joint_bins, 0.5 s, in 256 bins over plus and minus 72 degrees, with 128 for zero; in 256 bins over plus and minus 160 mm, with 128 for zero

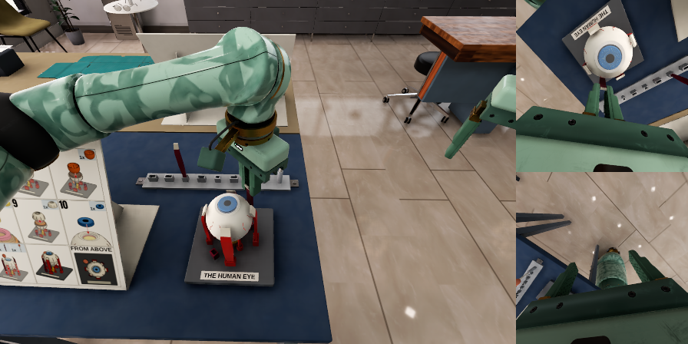R joints 143 65 -123 111 -108 108 -140, 455 -353 220, 1 -1 -100, -56 -83 0, 93. L joints 95 15 -79 101 132 -127 -95, 454 22 152, 0 2 -100, 71 71 1, 10. Torso joints 256. Base. Camera 180 2 489, 67 2 -74, 3 -100 0

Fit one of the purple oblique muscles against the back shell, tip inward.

128 128 128 128 128 128 128 216 126 128 127 129 126 129 128 17 128 128 128 128
